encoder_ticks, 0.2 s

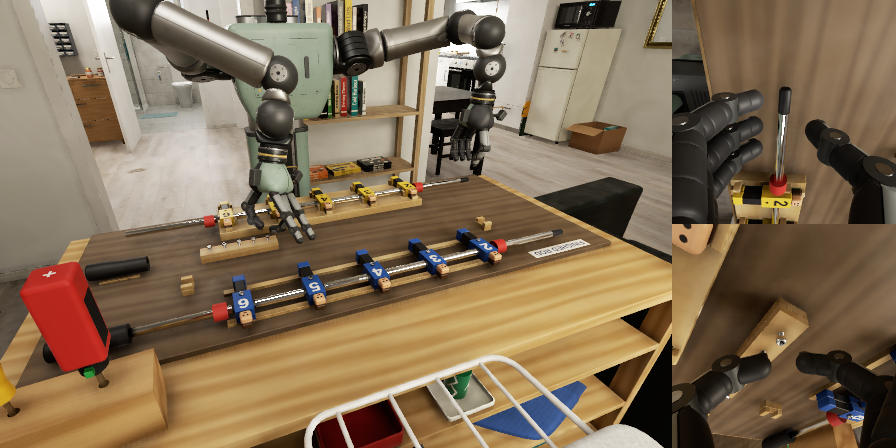R joints 111 20 -122 99 -72 1 126, 576 -167 56, 20 -22 -96, 77 64 1, 17, tips 0 -19 129, 23 101 131, 0 16 131, -23 102 129. L joints 129 71 -128 106 -83 15 -59, 461 435 110, 0 -8 -100, 100 -2 0, 34, tips 0 27 145, 23 -25 146, 0 -25 147, -23 -25 146. Torso joints 671. Base. Camera 1250 -247 424, -83 29 -47, 34 94 -2
3307,2274,660,3171,1224,2061,3481,17,0,-19,129,23,101,131,0,16,131,-23,102,129,3510,2851,587,3250,1104,2215,1376,34,0,27,145,23,-25,146,0,-25,147,-23,-25,146,671,0,0,2048

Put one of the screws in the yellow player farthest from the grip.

3291,2273,655,3166,1232,2047,3481,17,0,-19,129,23,103,129,0,16,131,-23,103,129,3510,2851,587,3249,1104,2215,1375,34,0,27,145,23,-25,146,0,-26,147,-23,-26,146,671,0,0,2048
